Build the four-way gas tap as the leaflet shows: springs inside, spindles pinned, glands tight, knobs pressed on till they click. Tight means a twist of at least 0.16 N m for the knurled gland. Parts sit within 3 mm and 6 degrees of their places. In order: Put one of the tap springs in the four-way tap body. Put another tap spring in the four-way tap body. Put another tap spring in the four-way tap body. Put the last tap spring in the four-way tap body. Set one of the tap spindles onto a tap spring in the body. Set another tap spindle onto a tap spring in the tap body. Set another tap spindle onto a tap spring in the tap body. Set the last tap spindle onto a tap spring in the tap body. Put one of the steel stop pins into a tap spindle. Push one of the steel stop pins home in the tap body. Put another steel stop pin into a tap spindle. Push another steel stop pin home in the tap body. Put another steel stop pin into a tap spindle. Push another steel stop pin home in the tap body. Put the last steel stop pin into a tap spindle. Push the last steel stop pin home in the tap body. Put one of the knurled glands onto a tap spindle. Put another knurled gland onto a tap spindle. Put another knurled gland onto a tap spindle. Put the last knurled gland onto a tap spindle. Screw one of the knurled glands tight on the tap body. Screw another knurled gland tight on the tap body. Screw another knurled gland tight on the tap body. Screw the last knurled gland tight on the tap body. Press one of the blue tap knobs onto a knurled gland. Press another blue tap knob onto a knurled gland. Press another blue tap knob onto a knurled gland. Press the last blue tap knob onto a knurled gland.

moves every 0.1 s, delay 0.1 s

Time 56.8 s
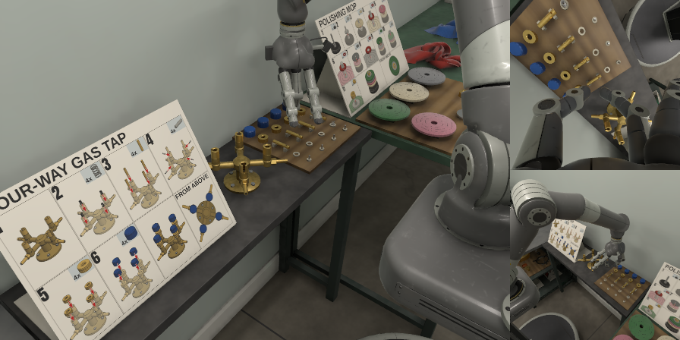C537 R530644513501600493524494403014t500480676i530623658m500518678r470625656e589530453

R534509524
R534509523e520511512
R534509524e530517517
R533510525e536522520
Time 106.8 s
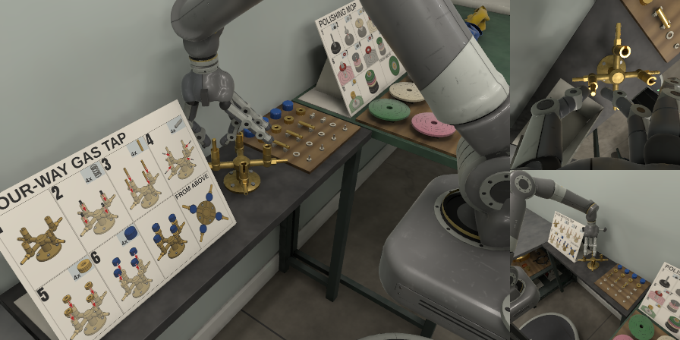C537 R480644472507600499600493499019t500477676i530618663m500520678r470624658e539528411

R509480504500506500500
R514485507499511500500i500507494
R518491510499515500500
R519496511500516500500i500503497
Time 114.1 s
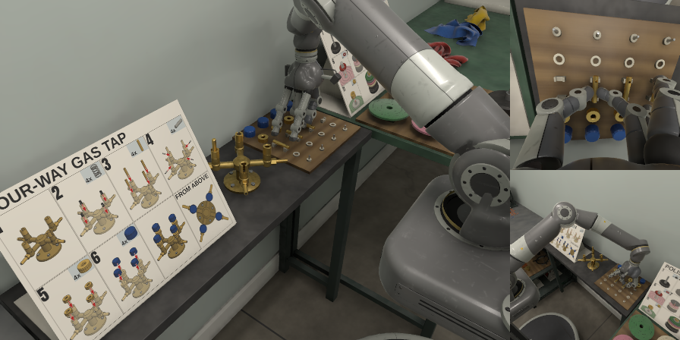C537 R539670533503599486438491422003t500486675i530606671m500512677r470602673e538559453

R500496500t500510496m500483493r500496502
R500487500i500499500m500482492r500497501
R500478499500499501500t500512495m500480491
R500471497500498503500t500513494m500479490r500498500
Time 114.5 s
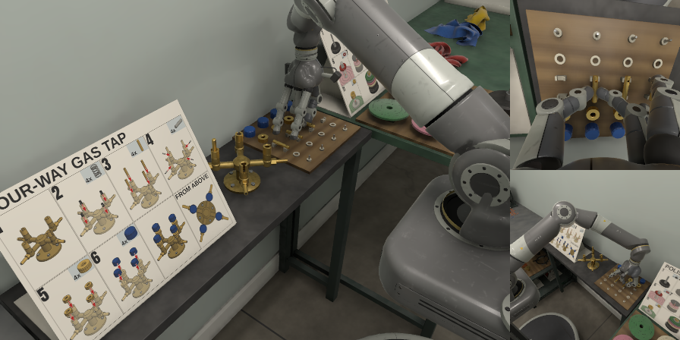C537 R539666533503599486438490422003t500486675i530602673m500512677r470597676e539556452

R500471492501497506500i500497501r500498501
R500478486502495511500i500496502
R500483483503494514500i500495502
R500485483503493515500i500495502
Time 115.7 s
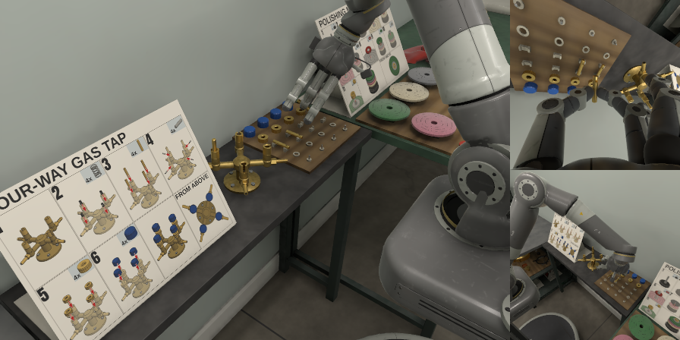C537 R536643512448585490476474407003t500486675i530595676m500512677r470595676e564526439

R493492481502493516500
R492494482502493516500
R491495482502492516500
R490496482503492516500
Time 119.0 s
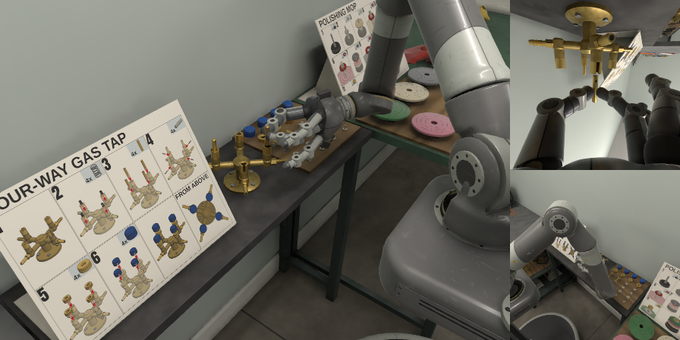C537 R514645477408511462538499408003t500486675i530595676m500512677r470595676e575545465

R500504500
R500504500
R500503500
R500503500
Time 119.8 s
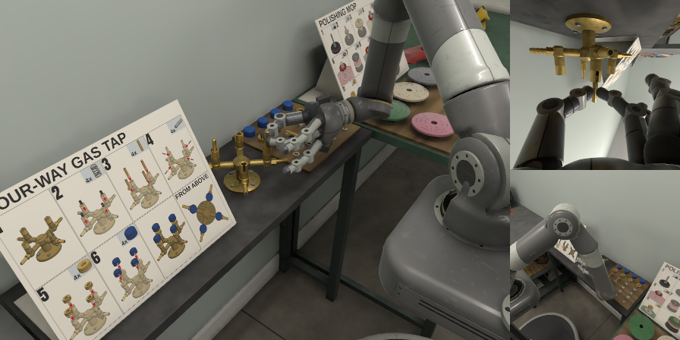C537 R514648477408511462539499408003t500486675i530595676m500512677r470595676e574548466

R500503500
R500502500
R500502499
hold
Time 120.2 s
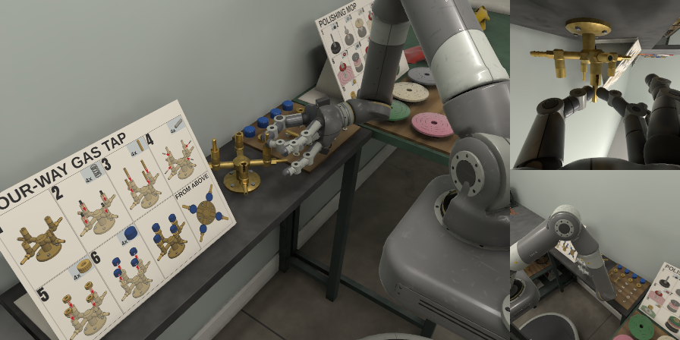C537 R514649477408511462539499408003t500486675i530595676m500512677r470595676e574549467

hold
R500500500
hold
hold
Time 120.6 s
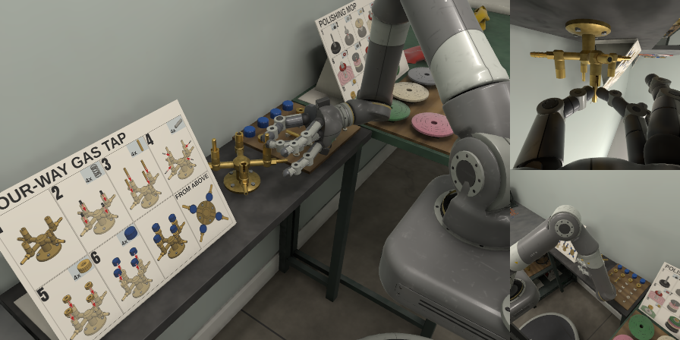C537 R514649477408511462539499408003t500486675i530595676m500512677r470595676e574549467

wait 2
Rt500510496m500482492
Rt500504499m500492497
Rt500499500m500501500
Rt500498500m500502500
Rt500497500m500503500
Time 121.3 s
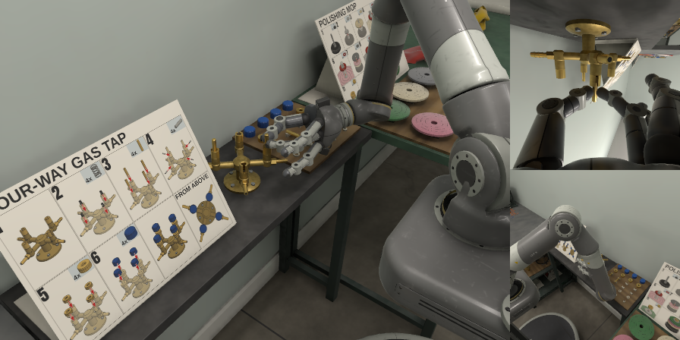C537 R514649477408511462539499408006t500484676i530595676m500514678r470595676e574549467

Rt500496500m500503500
Rt500492500i500511494m500507500r500511494
Ri500520489r500517491
Ri500520489m500505500r500520488
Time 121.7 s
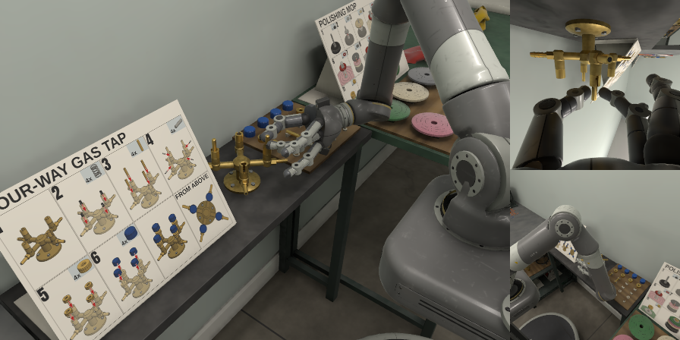C537 R514649477408511462539499408018t500478676i530603672m500519677r470603672e574549467

Ri500515490r500516489
Ri500512491r500513490
Ri500509493m500501500r500510492
hold
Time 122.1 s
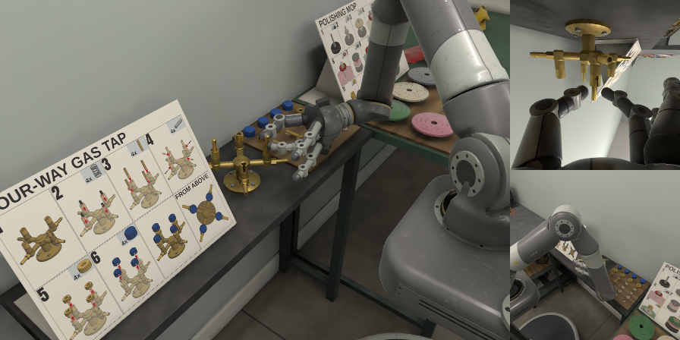C537 R514649477408511462539499408022t500476676i530622659m500522678r470621660e574549467

Ri500502498
Ri500501499
Rr500501499
Ri500503497
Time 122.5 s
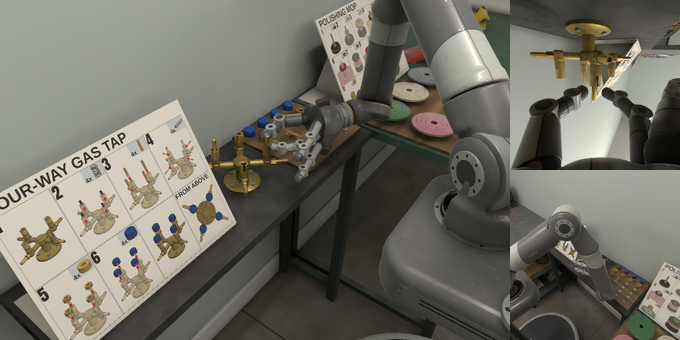C537 R514649477408511462539499408023t500476676i530622659m500522678r470624657e574549467

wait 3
R500500500501500499500t500499500m500501500
R500499500502500496500
R499497499502500493500t500497500m500503500
R499496499503500489500
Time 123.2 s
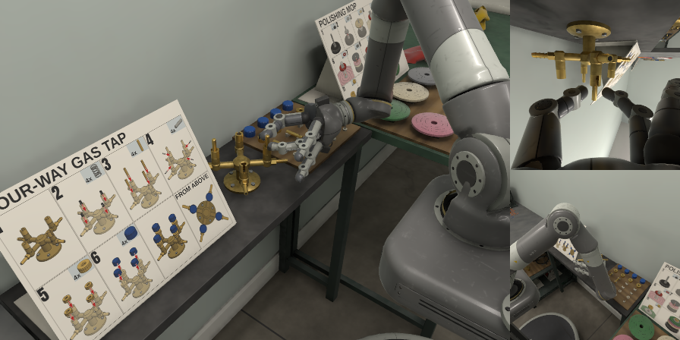C537 R514649477409517462539499408025t500475676i530622659m500523678r470624657e572546464

R499495500505501486500t500497500m500503500
R498494499505501484500
R498495498505501483500
R499496499505502484500
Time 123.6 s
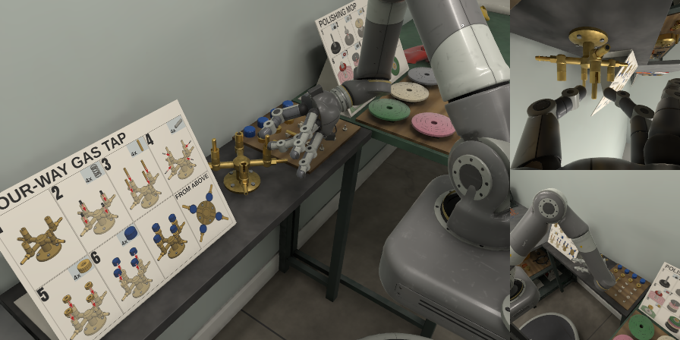C537 R513648477415540465537497407030t500472676i530622659m500526678r470624657e566534451

R499496499504503484500
R498496500504503484500
R498497499504503484500
R498497499504503484500
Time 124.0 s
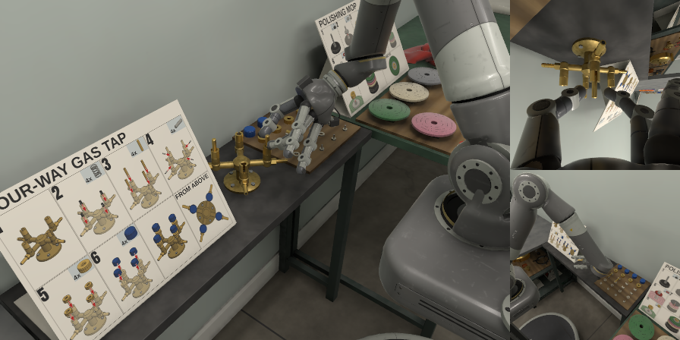C537 R513647477426561472531495405031t500472676i530622659m500526678r470624657e563525436

R498497499504504484500i500502498
R498498498504504483500t500503499i500501499m500495499r500498502
R498498499504504483500t500501500i500503497m500499500r500501500
R497497499504504484500t500504499i500502498m500494499r500499501
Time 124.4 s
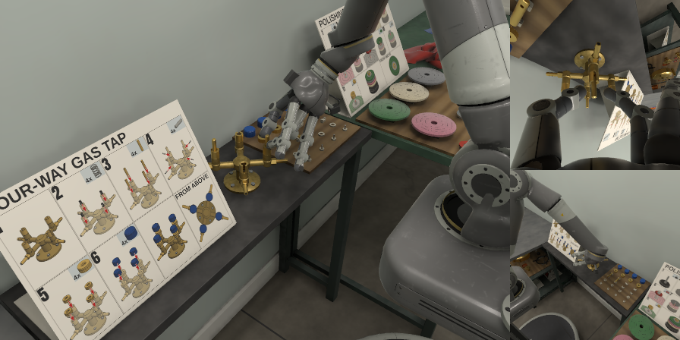C537 R512646476442579480524493403027t500473675i530621660m500524677r470624658e562519423

R497498499503504484500t500500501i500504497m500500501r500501499
R497499499503504483500t500503499i500503498m500495499r500499501
R497499499502504483500t500500501i500504497m500501501r500502498
R497499500502504484500r500503497
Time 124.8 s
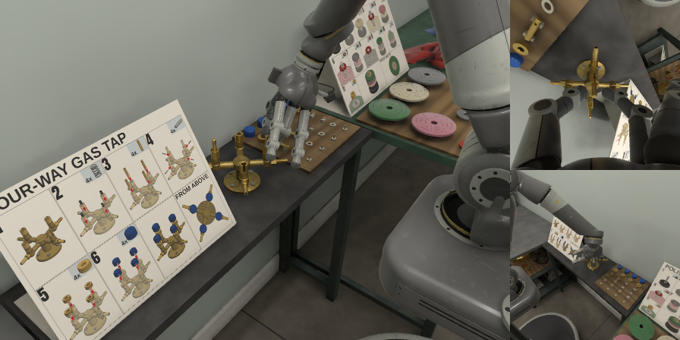C537 R512645476462591487516492402023t500475675i530624658m500521677r470623659e559517414

R498500500502504484500t500499501r500502498
R497500499502504483500t500501500r500503497
R497500499502504483500t500501500m500499500r500502498
R497500499502504485500t500504499i500498501m500494498r500501499
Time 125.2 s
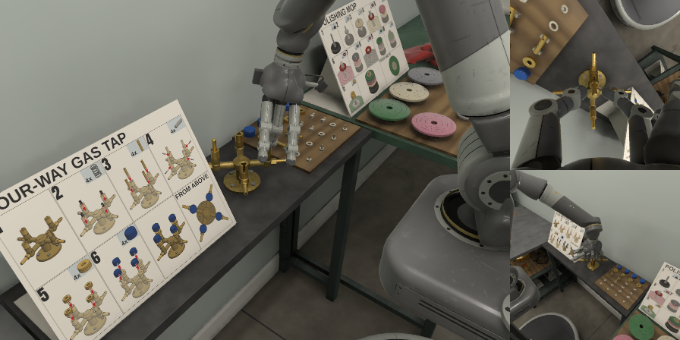C537 R511645476484598491508493401025t500475676i530625657m500523678r470622659e552519408

R498500500501503488500t500501500i500501500m500499500r500502498
R499500500501502491500r500504496
R499500500501502493500
R500500499500501496500
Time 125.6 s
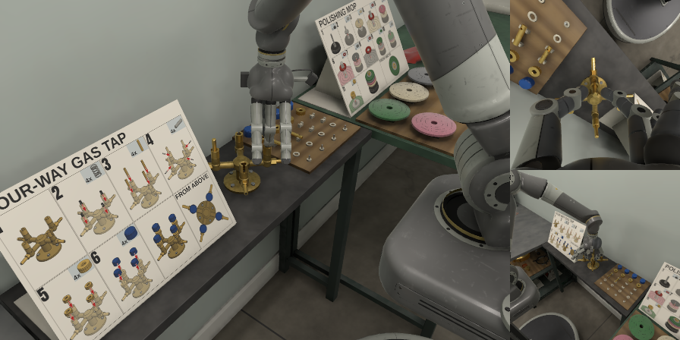C537 R511645476499600494503494400022t500476676i530625656m500521678r470622660e545522405

R500500500
Rr500503497
hold
hold
hold
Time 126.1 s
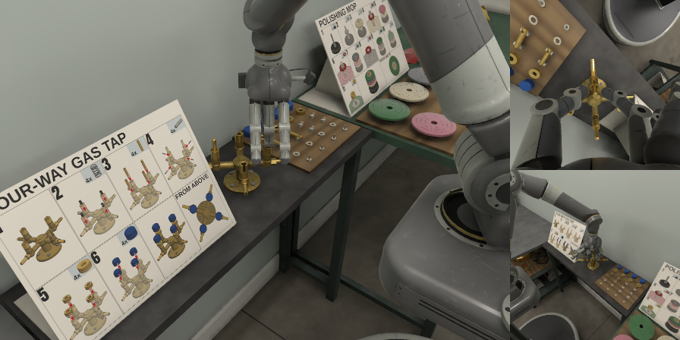C537 R511645476500600493502493400022t500476676i530625656m500521678r470621661e545522405

Rr500503497
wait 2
Rt500503500m500497500r500505496
Rt500505500m500495500
hold
Rt500505500m500495500
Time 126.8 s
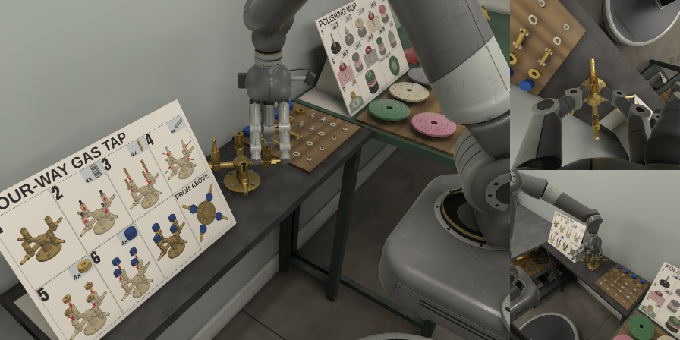C537 R511645476500600493502493400015t500479676i530625656m500518678r470622659e545522405

Rt500505500m500495500
Rt500505500
Rt500503499i500498502m500495498r500501499
Rt500507497i500494505m500488495r500498501
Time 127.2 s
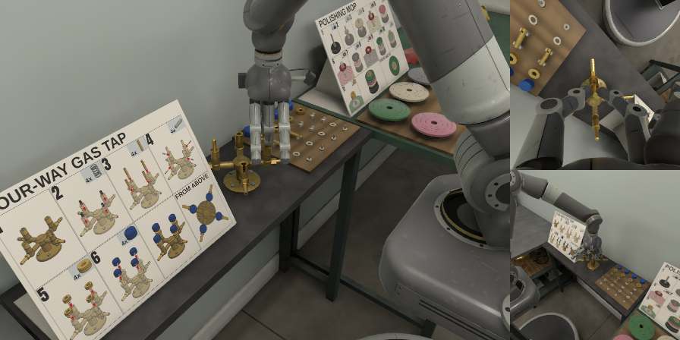C537 R511645476500600493502493400007t500483676i530625657m500514678r470623659e545522405

Rt500511495i500493506m500481491r500494505
Rt500512495i500492506m500481492r500492506
Rt500512495i500492506r500493505
Ri500492506m500482492r500495503
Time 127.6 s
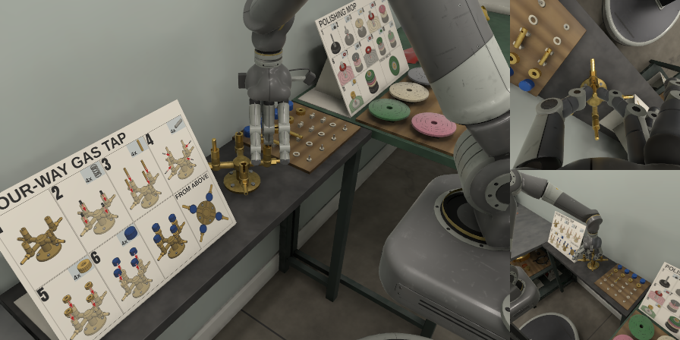C537 R511645476500600493502493400004t500484675i530616664m500512677r470610669e545522405

Ri500492505r500499501
Ri500492505r500501499
Ri500492505
Ri500492505
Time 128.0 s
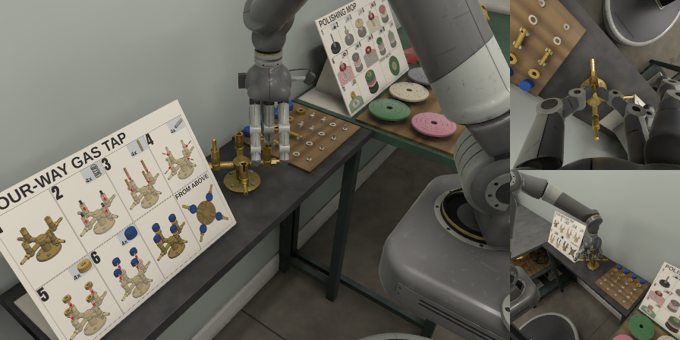C537 R511645476500600493502493400004t500484675i530607670m500512677r470605672e545522405

Ri500492505r500503498
Ri500491504
hold
Ri500495502
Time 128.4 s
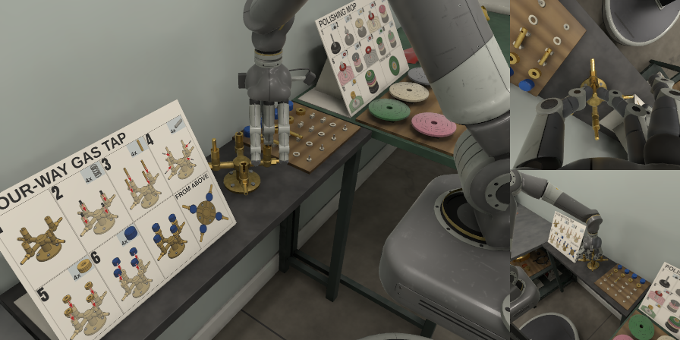C537 R511645476500600493502493400004t500484675i530596675m500512677r470604673e545522405

hold
hold
R500496500
R500492500
R500490500
